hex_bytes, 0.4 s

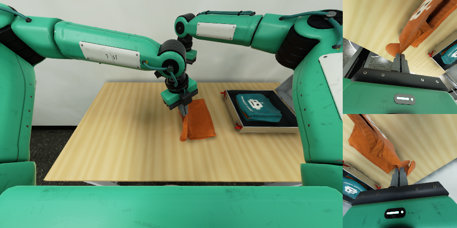R 59 333 557, 1 100 -1, -85 1 53, 3. L 49 335 289, 23 97 0, 83 -20 52, 2. Base. Head 0 50. Camera 581, 0 77 64, 100 0 0

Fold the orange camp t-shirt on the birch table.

8959039567E47FC827FFF8C86C691882C8057D4FFF800800800800800
